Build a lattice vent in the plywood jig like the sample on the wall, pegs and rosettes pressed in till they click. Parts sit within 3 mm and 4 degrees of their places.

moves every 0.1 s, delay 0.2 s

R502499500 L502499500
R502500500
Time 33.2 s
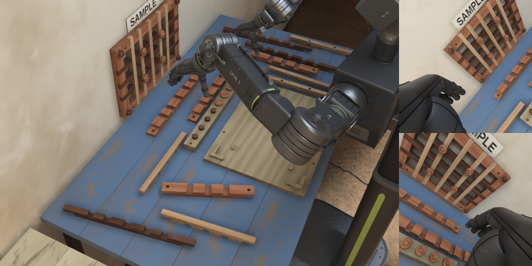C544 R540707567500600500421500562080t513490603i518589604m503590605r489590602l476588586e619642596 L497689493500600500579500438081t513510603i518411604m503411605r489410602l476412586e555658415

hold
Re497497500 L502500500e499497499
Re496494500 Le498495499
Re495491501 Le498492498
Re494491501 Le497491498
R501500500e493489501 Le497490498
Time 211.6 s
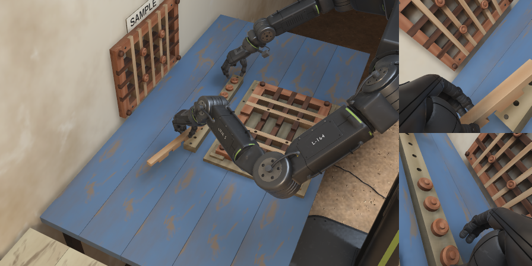C544 R537755593500600500401500486039t513513605i520565605m506566605r492534555l482534549e626677602 L496744505495600502574505433013t513476605i520451606m505450605r492466548l482466543e549697421

L560500516503527501500
R501499499 L549500513503522501500
L536500509502516501500
L523500506502510500500i498510496r500498500
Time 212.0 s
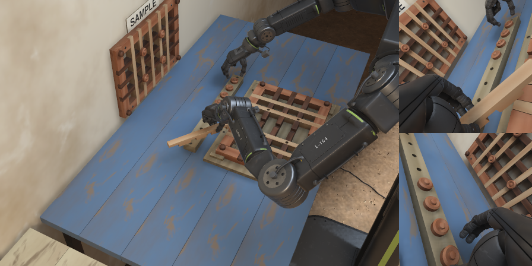C544 R537755593500600500401500486039t513513605i520565605m506566605r492534555l482534549e626677602 L520743512493599508543510410013t513476605i520451606m506450605r491465547l482465543e552697415

L512500503
hold
L502500499500501500500
hold
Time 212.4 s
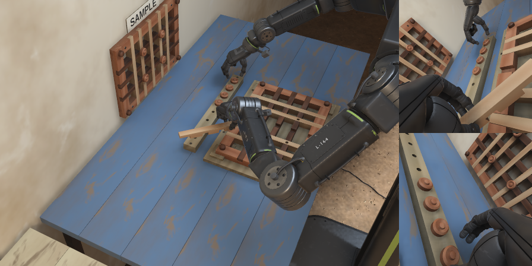C544 R537755593500600500401500486039t513513605i520565605m506566605r492534555l482534549e626677602 L528744514494599510532512406013t513476605i520451605m506450605r491464547l482465542e552698414

R501499499 L501499499
hold
hold
hold
R501499498
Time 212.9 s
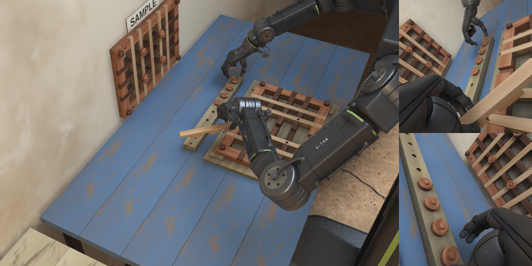C544 R537755593500600500401500486039t513513605i520565605m506566605r492534555l482534549e626677602 L528744514494599510532512406013t513476605i520451605m506450605r491463547l482465542e552697414

hold
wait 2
R501506499
R502513499
R502516499499500500500
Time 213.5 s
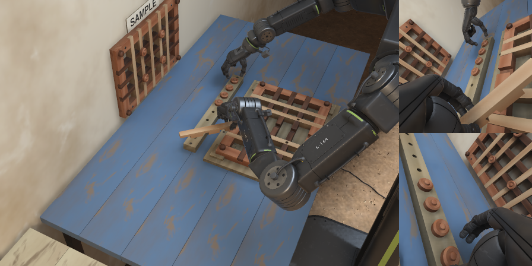C544 R537755593500600501401500486039t513513605i520565605m506566605r492534555l482534549e625677602 L528744514494599510532512406013t513476605i520451605m506450605r491463547l482465542e552697414

R502515499
R501509499
hold
hold
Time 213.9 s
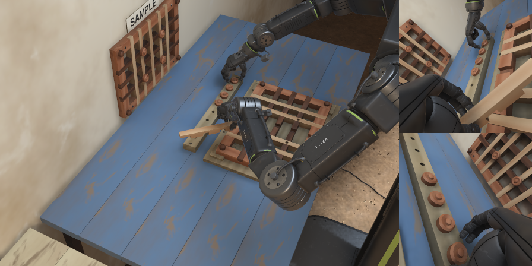C544 R537761593500600499401500486039t513513605i520565605m506566605r492534555l482534549e624680600 L528744514494599510532512406013t513476605i520451605m506450605r491463547l482465542e552697414

hold
Rt500506500i500495500m500495500l501499501
hold
Ri500495500m500495500
Rt500505500i500494500m500495500
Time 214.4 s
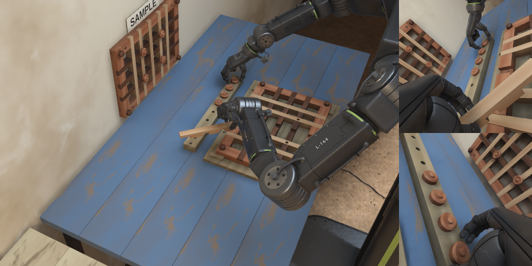C544 R537761593500600499401500486038t513514605i520565606m506565605r492534555l482534549e624680600 L528744514494599510532512406013t513476605i520451605m506450605r491463547l482465542e552697414

Rt500505500i500495500m500495500
Rt500506500i500494500m500495500
Rt500502499m500495500
Rt500506498i500498499m499499499
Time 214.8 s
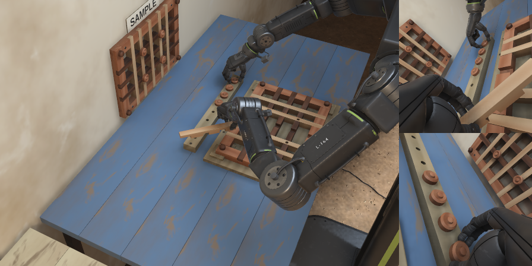C544 R537761593500600500401500486027t513518605i520558606m506558605r492534555l482533550e624680600 L528744514494599510532512406013t513476605i520451605m506450605r491463547l482465542e552697414

Rt500511498i500497499m499498499r500500499l500500499
Rt501516496i499495498m499496498r500500497l500500498
Rt501515497m500495498
Ri499493498m500494498l501500498
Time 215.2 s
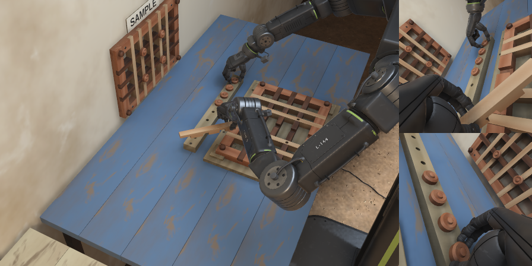C544 R537761593500600500401500486025t513519605i520556605m505557605r492534555l482533550e624680600 L528744514494599510532512406013t513476605i520451605m506450605r491463547l482465542e552697414

Rt501509498i499495499m500495499r500500498l501500498
Rr500500498
Rr500500498l500500498
Rr500500498l500500498
L503499500500501500500
R502495500m500496498r500501498l500501498 L512499503501505500500
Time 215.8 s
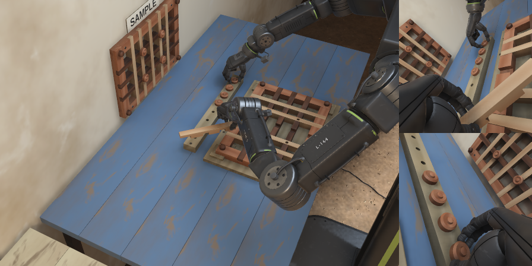C544 R537761593500600500401500486024t513520605i520556605m505557605r492533551l482533546e624680600 L528744514494599510532512406013t513476605i520451605m506450605r491463547l482465542e552697414

R502490500 L524499506501510500500
R501483499 L542500512503517501500i498511496
R502477497 L558500516504524501500
R506468490t500510498r500501499l500501499 L570500520504529501500
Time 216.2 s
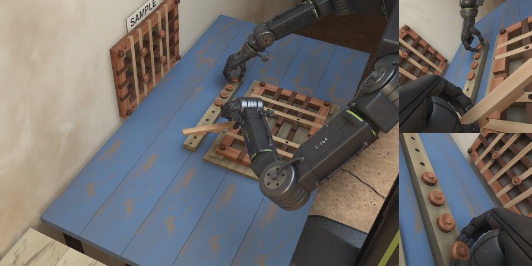C544 R537759593500600500401500486024t513520605i520556605m505557605r492534549l482534544e625679601 L532744515495599511525512404013t513476605i520451605m506450605r491463547l482465542e552697414

R511464480 L575499522505532500500
R519472464 L577500523505533500500
R525484452500500500500t500511498i500494499m500495499r499501499 L574503521505532499500
R527494448t501513497i499493498m500494498 L563511518504528499500
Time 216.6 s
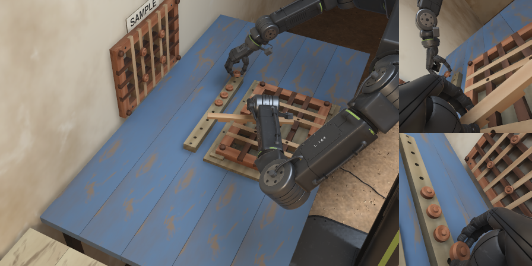C544 R539749589500600500401500487024t513520605i520556605m505557605r492535548l482535543e628675604 L555744522498598517493517402013t512476605i521451605m506450605r491463547l482465542e553699417

R524498453 L549520514503522499500
R518500464e505506499 L530524508502513499500
R513500475e502503499 L515523503
R508499485 L505515500
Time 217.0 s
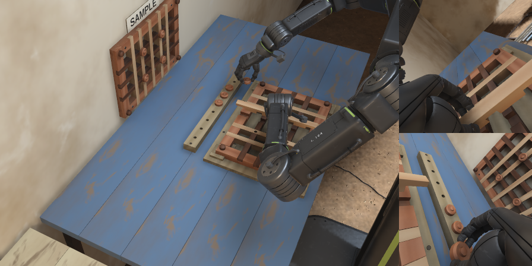C544 R547747573500600500401500487023t512520605i520556605m505557605r491536547l482535543e634676605 L575748528505598521463521410013t512476605i521451605m506450605r491463547l482465542e553703425

hold
Rt501509498i500495499m500496499
hold
hold
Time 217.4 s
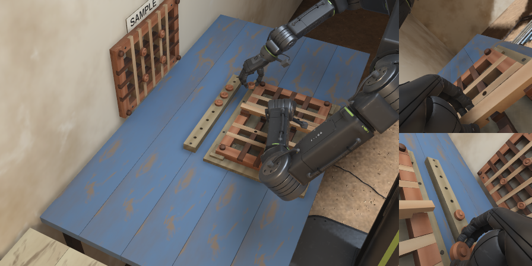C544 R550747568500600500401500487023t512520605i519556605m505557605r491536547l482535543e635677605 L577753529506597522461522411013t512476605i521451605m506450605r491463547l482465542e554704427

Lt504483494i497511495m499506497
L501502499
L500504499
L501506499
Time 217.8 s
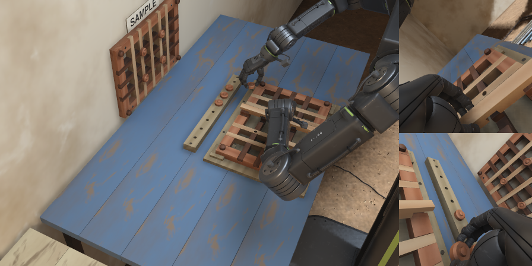C544 R550747569500600500401500487024t512520605i520556605m505557605r491536547l482535543e635677605 L577753529506597522461522411013t513476604i520451605m505450605r491463547l482465542e554704427

L500506499501500500500
L500507499t502483495m500506498
L500507499501499499500
L501507499
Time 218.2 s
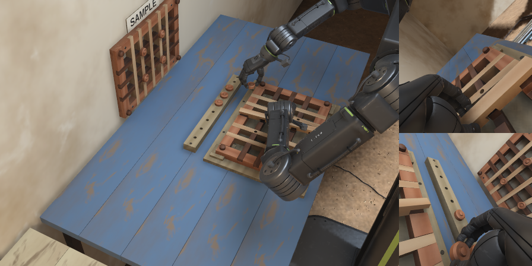C544 R550747569500600500401500487024t512520605i520556605m505557605r491536547l482535543e635677605 L577755529506597522461523411013t514476604i519451605m505450605r491463547l482465542e554705427

L500506499
L500505497
L498503495
L498502493
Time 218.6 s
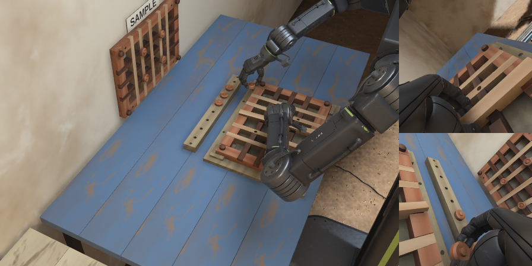C544 R550747569500600500401500487024t512520605i520556605m505557605r491536547l482535543e635677605 L577758529507597523462524411013t513476604i519451605m506450605r491463547l482465542e555705427

L497501493
L499501495496500502500
L501502499490500505500
L502504501486500507500
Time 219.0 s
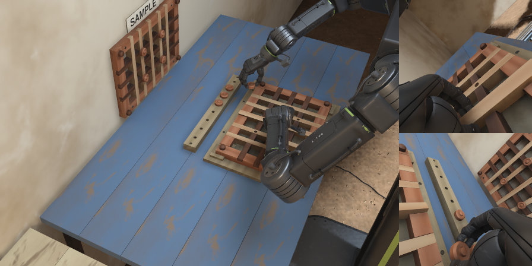C544 R550747569500600500401500487024t512520605i520556605m505557605r491536547l482535543e635677605 L576759527507597523462523411013t512476604i519451605m506450606r491463547l482465542e555705426

L502505502486500507500
L502505502488499506500
L501504502492499505500
hold
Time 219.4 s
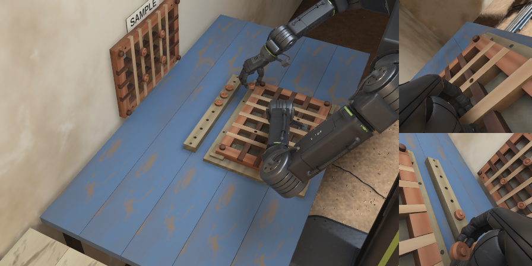C544 R550747569500600500401500487024t512520605i520556605m505557605r491536547l482535543e635677605 L576761527500600508460507408013t512476604i519451605m506450606r491463547l482465542e555706430

L501500500498500501500
hold
hold
hold
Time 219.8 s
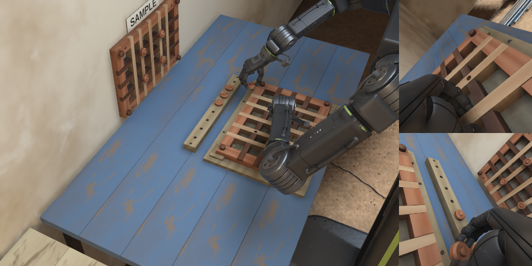C544 R550747568500600500401500487024t512520605i520556605m505557605r491536547l482535543e635677605 L576761527497600502461501408013t512476604i519451605m506450606r491463547l482465542e555706434

Rt502509498 L501500499t501490497i499507498m500504498
L501501499t500498500i500501500m500501500
L501499499t500501500i500499500m500499500
L501495499t500501500i500498500m500498500
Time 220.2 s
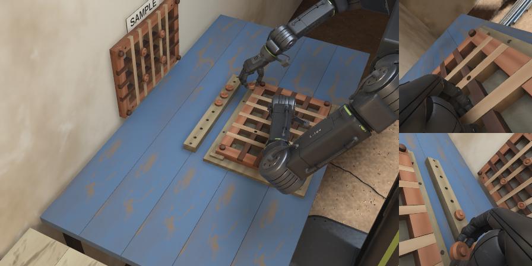C544 R550747568500600500401500487024t513520605i520556605m505557605r491536547l482535543e635677605 L577761528497600502461501408014t512476604i519451605m506450606r491463547l482465542e555706434

L500486499t501502500i500498500m500498500
L498476499t501502500i500497500m500497500
L487469501500496499500t501506500i500492500m500491500r500501502l500501502
L472467503499492498500t500509500i500487500m500487500r500501503l500502504
